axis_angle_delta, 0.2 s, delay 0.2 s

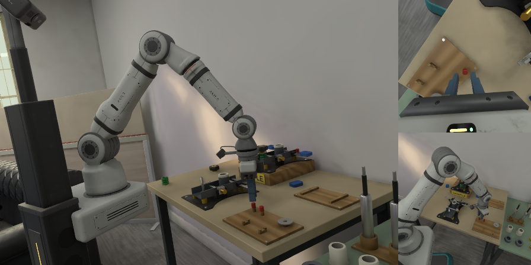R 276 -466 63, 0 0 -100, 91 42 0, 28. Base. Camera -552 -961 417, 77 63 -13, 61 -78 -14

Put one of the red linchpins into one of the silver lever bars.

position: 0.1 0.0 -2.0; rotation: -0.68 -0.31 0.66 0.1; gripper: 0.0
